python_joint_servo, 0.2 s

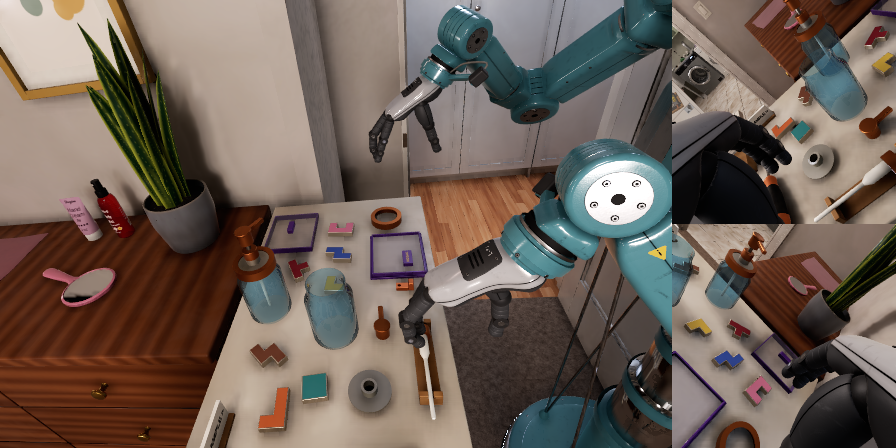R joints 23 41 -6 126 37 -99 27, 439 -308 198, 0 0 -100, 100 0 0, 96, tips 15 -12 123, 24 105 124, 6 106 125. L joints 26 0 -29 117 -5 -105 24, 448 83 150, 0 1 -100, -100 5 1, 73, tips 15 -3 124, 24 -89 125, 6 -93 125. Torso joints 457. Camera 544 348 521, 7 -80 -59, -99 1 -14
right.servo_j([0.403, 0.709, -0.104, 2.205, 0.644, -1.729, 0.472])
right.gripper.move(0.096)
right.move_thumb(0.015, -0.012, 0.123)
right.move_index(0.024, 0.105, 0.124)
right.move_middle(0.006, 0.106, 0.125)
left.servo_j([0.449, 0.006, -0.505, 2.048, -0.088, -1.832, 0.426])
left.gripper.move(0.073)
left.move_thumb(0.015, -0.003, 0.124)
left.move_index(0.024, -0.089, 0.125)
left.move_middle(0.006, -0.093, 0.125)
torso.move(0.457)

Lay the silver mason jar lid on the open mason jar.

right.servo_j([0.404, 0.709, -0.104, 2.205, 0.645, -1.731, 0.472])
right.move_index(0.023, 0.106, 0.124)
left.servo_j([0.550, 0.107, -0.574, 1.828, 0.070, -1.627, 0.506])
left.gripper.move(0.053)
left.move_thumb(0.015, -0.016, 0.124)
left.move_index(0.024, -0.077, 0.125)
left.move_middle(0.006, -0.081, 0.125)
